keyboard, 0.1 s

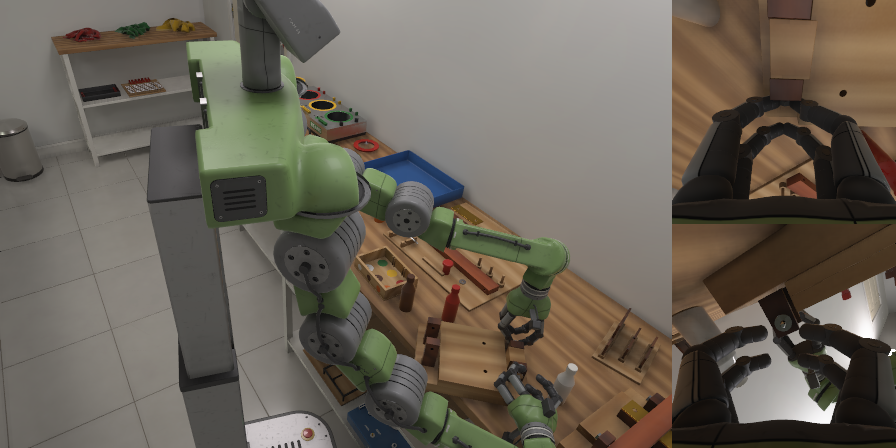R 455 881 653, 20 12 97, -88 -42 23, 30, tips 18 -23 130, 18 23 131, -18 23 131, -18 -23 131. L 474 891 775, -1 100 0, -98 -1 20, 8, tips 18 12 146, 18 -11 145, -18 -5 145, -18 5 145. Base. Camera 961, 2 59 80, 100 -4 0

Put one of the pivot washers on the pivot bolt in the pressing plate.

R> a1 r4 s4 x1 L> x8
